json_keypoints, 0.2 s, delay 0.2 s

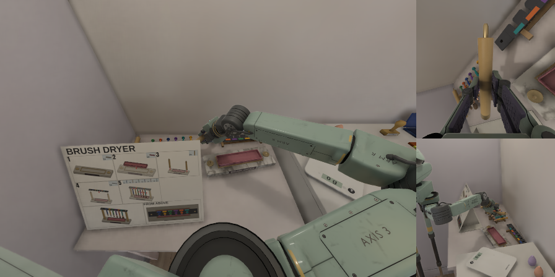R 659 168 126, 37 54 -76, -29 -71 -64, 22. Base. Camera 234 23 563, 68 20 -71, 28 -96 0
{"arm": {"points": [614.9, 103.3, 217.5, 664.9, 182.8, 139.9, 652.7, 152.7, 112.8]}, "base": [0.0, 0.0, 0.000]}

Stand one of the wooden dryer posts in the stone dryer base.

{"arm": {"points": [607.2, 5.5, 214.8, 680.5, 78.5, 151.8, 676.5, 55.3, 128.9]}, "base": [-0.2, -0.3, 0.000]}
